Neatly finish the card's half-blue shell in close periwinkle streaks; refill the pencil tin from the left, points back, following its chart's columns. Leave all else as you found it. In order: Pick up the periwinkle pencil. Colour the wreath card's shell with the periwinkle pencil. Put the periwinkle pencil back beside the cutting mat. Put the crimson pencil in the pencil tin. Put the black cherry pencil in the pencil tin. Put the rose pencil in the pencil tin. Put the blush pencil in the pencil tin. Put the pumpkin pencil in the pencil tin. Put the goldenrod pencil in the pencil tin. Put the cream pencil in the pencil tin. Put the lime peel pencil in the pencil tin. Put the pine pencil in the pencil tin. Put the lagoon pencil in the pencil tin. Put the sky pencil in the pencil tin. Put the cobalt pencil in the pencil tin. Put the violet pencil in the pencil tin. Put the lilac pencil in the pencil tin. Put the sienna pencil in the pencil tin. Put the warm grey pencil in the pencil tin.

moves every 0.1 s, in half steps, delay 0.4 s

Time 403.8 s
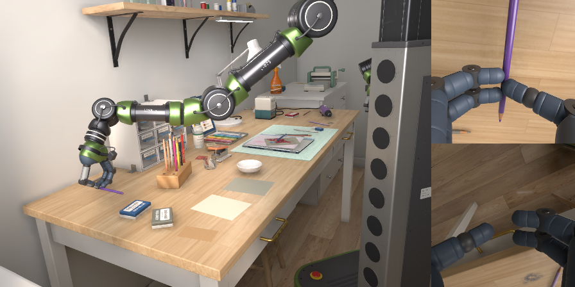C516 R687595663500600500423500436018t500482630i512517631m488516631e676580576 L404599495500600500449500414000t500508629i512492631m488493631e499546516

L569362575500500517500
L576374588499500520500
L584390605501500524500
L589404617502500526500
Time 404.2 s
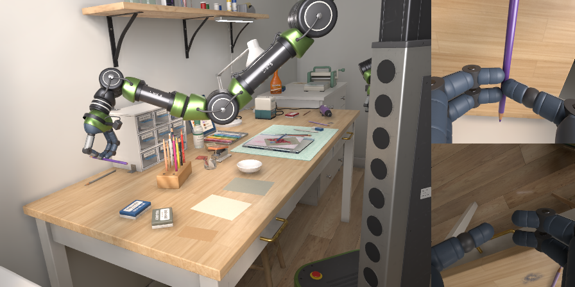C516 R687595663500600500423500436018t500482630i512517631m488516631e676580576 L411575501495600499449497414000t500508629i512493631m488493631e503551519

L592422628505502528500
L593438635506502530500
L594456642512502530500
L594470648515502530500
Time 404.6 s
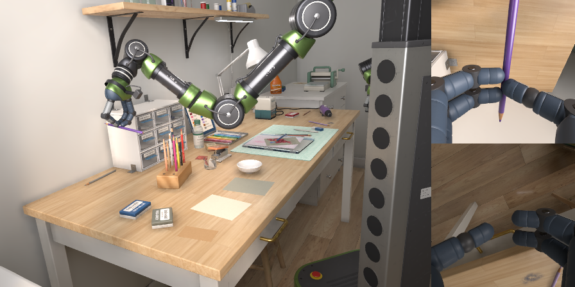C516 R687595663500600500423500436018t500482630i512517631m488516631e676580576 L423556517482598499450490414000t500508629i512493631m488493631e509557527

L592486649518504527500
L591496651521504525500
L590508652525506520500
L588516651526506516500
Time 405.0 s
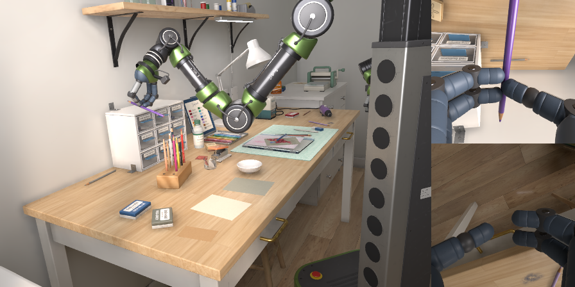C516 R687595663500600500423500436018t500482630i512517631m488516631e676580576 L437548540465594504451485414000t500508629i512493631m488493631e519563537

L584526649527508513500
L583532648528508509500
L581540646527508505500
L581546646528508501500
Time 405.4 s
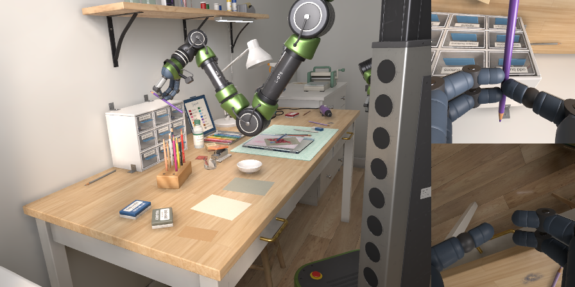C516 R687595663500600500423500436018t500482630i512517631m488516631e676580576 L451548566453587516450489414000t500508629i512493631m488493631e532569545

L578552646526508498500
L577556645524510494500t500488493
L573560643520510489500
L573564640517510483500
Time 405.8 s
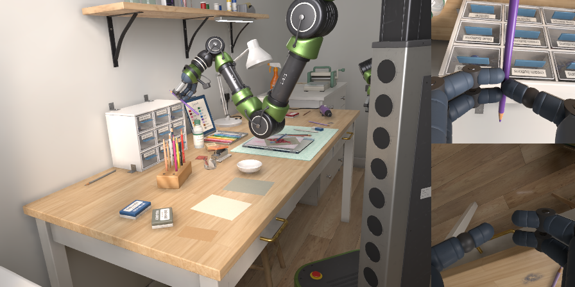C516 R687595663500600500423500436018t500482630i512517631m488516631e676580576 L465554591450581531447500415000t500508629i512493631m488493631e544573549

L570568640513508482500
L571572639509508480500
L569576639503508477500
L569580636498506474500
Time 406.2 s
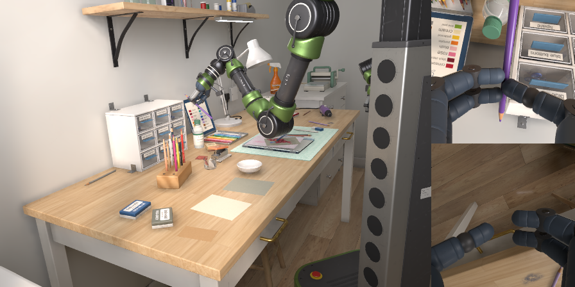C516 R687595663500600500423500436018t500482630i512517631m488516631e676580576 L477564616456579543443512418000t500508629i512493631m488493631e550573553

L566582633492506472500
L563584628485504470500
L561584619478504468500
L555582608473504468500
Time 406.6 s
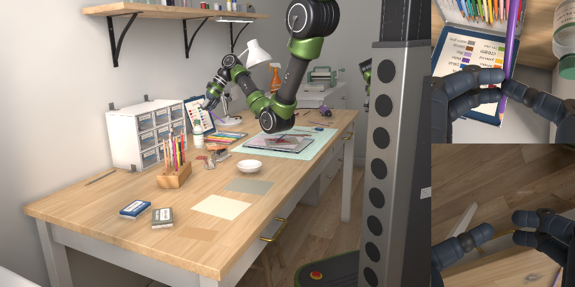C516 R687595663500600500423500436018t500482630i512517631m488516631e676580576 L488577640467582547443522421000t500508629i512493631m488493631e552570561

L545576585467504468500
L534566559464502471500
L522550529467500474500
L513538505471500478500
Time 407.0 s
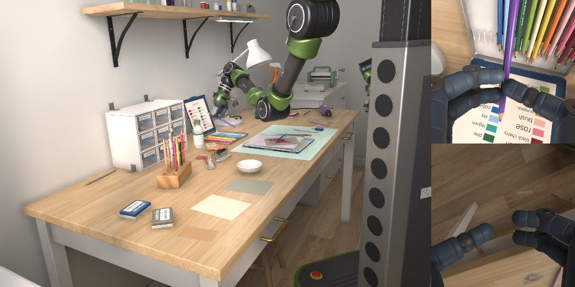C516 R687595663500600500423500436018t500482630i512517631m488516631e676580576 L499592660483591537445523420000t500508629i512493631m488493631e550560577

L505528487479500484500
L500524483486502491500
L499516487493502496500
hold
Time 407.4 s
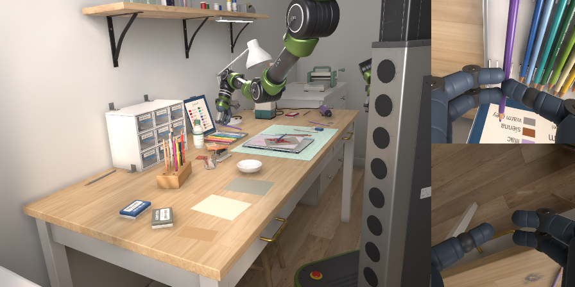C516 R687595663500600500423500436018t500482630i512517631m488516631e676580575 L504602667498598519448515416000t500508629i512493631m488493631e546545591

hold
hold
hold
hold
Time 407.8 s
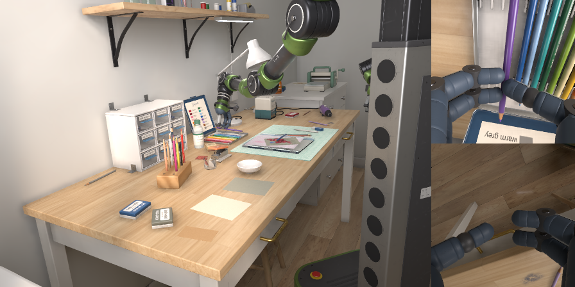C516 R687595663500600500423500436018t500482630i512517631m488516631e676580575 L504605666502599513447512416000t500508629i512493631m488493631e544542593

hold
L499498496t500489494i500513490m500514489
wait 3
L500506497500498500500
L502514496
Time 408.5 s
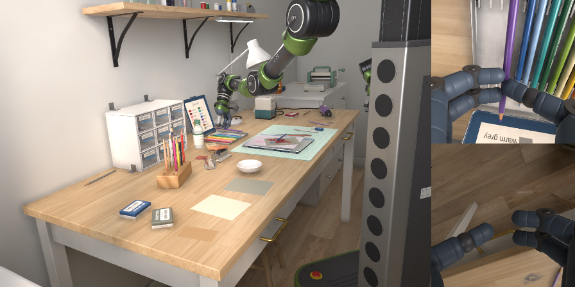C516 R687595663500600500423500436018t500482630i512517631m488516631e676580575 L503605665502599513447512416000t500508629i512493631m488493631e544542593

L502522496
L502524496
L500520497
L501512499
L501506499
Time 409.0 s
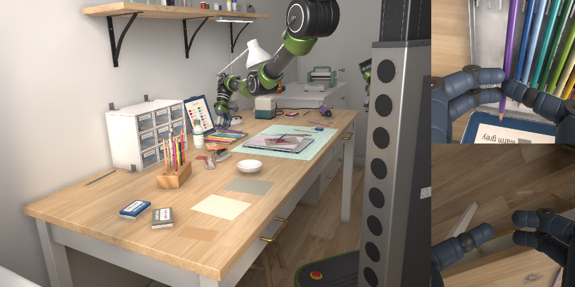C516 R687595663500600500423500436018t500482630i512517631m488516631e676580575 L503607665502599513448512415000t500508629i512493631m488493631e544542593

L501502499t500491496i500510493m500511492
Lt500497499i500504498m500504498
L500500497t500501499i500499500m500499500
Lt500510501i500489503m500488503
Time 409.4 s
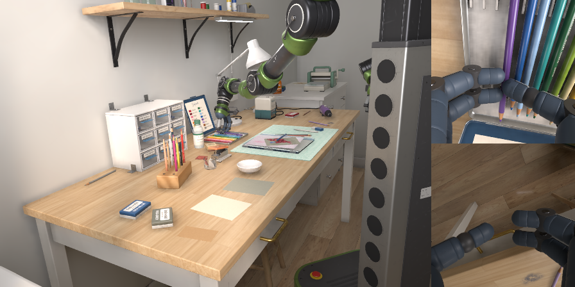C516 R687595663500600500423500436018t500482630i512517631m488516631e676580575 L503610665502599513448512415000t500508629i512493631m488493631e544541593

hold
Li500491502
Li500496500
Lt500502501i500499500m500499500
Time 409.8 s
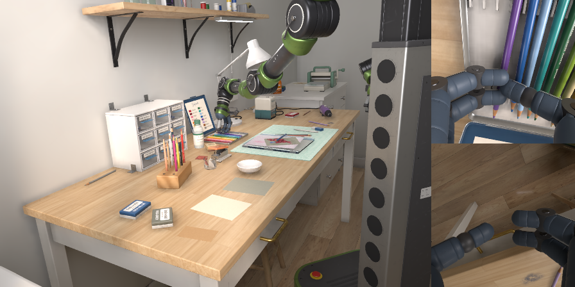C516 R687595663500600500423500436018t500482630i512517631m488516631e676580575 L504611665502599513448512415000t500507629i512495629m488495629e544541593

hold
Lt500502501
hold
Lt500503501
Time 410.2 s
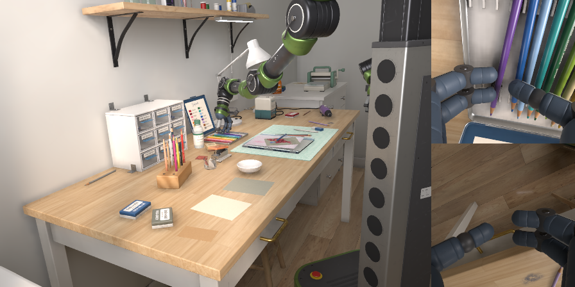C516 R687595663500600500423500436018t500482630i512517631m488516631e676580575 L503611665502599513448512415011t500514629i512485631m488486631e544541593

hold
hold
hold
hold
hold
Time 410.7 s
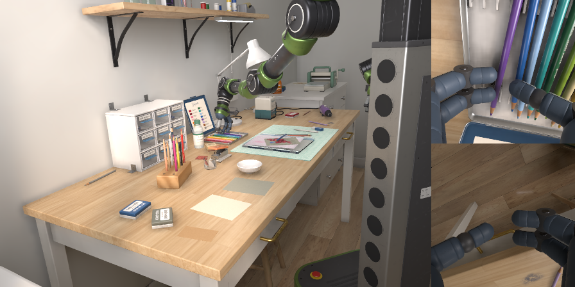C516 R687595663500600500423500436018t500482630i512517631m488516631e676580575 L504611665502599513448512415012t500515629i512486631m488486631e544541593

hold
Lt500502502
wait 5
Lt500503502
hold
Lt500503501
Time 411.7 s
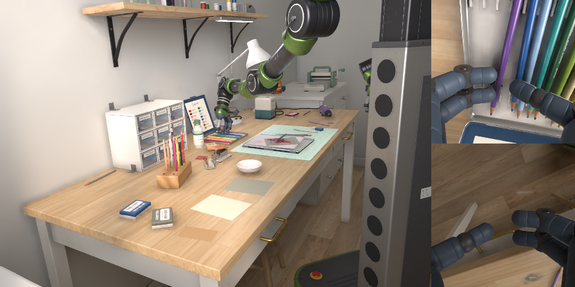C516 R687595663500600500423500436018t500482630i512517631m488516631e676580575 L504610665502599513448512415012t500515629i512486631m488486631e543541593

hold
L500498500501498499500
L498490507503494500500
L495482515508482503500
L494478525515464505500
L494478531525444503500t500507500i500492500m500492500
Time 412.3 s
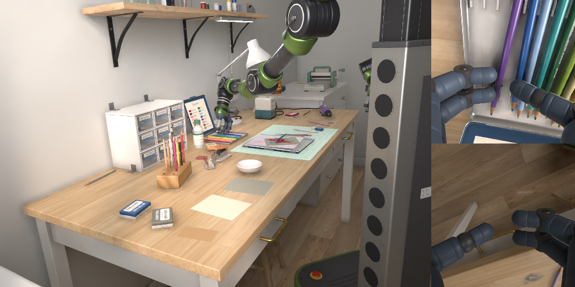C516 R687595663500600500423500436018t500482630i512517631m488516631e676580575 L504610665502599513448512415012t500515629i512486631m488486631e543541594

L496480531532426502500t500508499i500490500m500490500
L497482525538416500500t500506499i500492500m500492500
L497486517541410497500
L497488508541408491500
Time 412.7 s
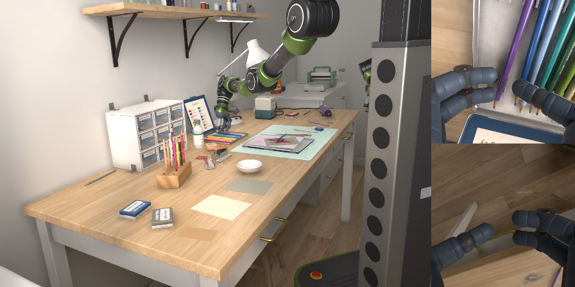C516 R687595663500600500423500436018t500482630i512517631m488516631e676580575 L503608668499598518459516410015t500518630i512485631m488485631e543539595

L500488500541408485500
L500488494539410480500
L502488487537410475500
L502488484533410471500
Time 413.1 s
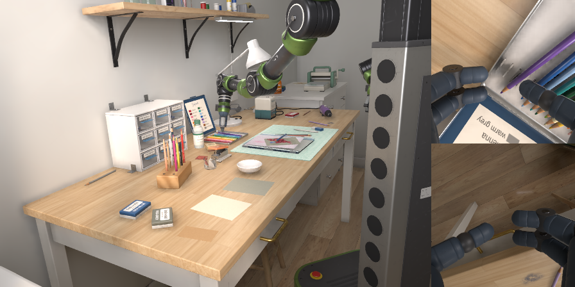C516 R687595663500600500423500436018t500482630i512517631m488516631e676580575 L502606673486593535503536407031t500525630i512476631m488477631e543545590

L505490482528410468500
L505490479522408465500
L503492477517408462500
L503492475512408461500
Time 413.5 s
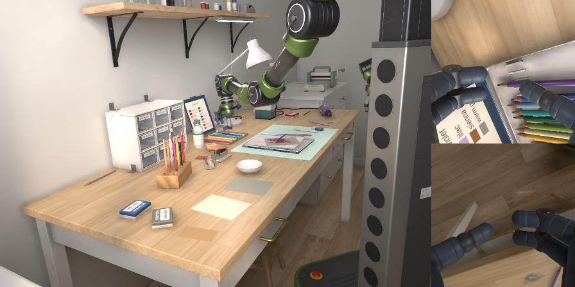C516 R687595663500600500423500436018t500482630i512517631m488516631e676580576 L501604673474586545552551432032t500525630i512476631m488476631e544554581

L503492475507410461500
L503492475501410460500
L503494475494410462500
L503496477490408463500
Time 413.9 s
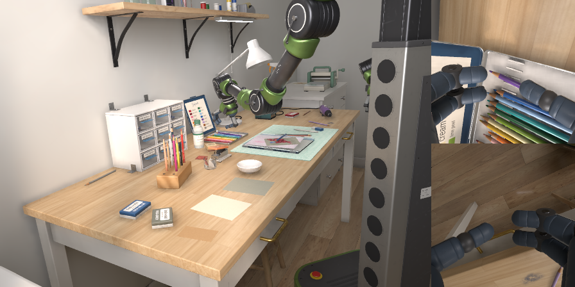C516 R687595663500600500423500436018t500482630i512517631m488516631e676580576 L502602670468586540587544475032t500525630i512476631m488476631e544559576

L501500480484408466500
L502504484481410468500
L500506489477414473500
L500510492477422478500
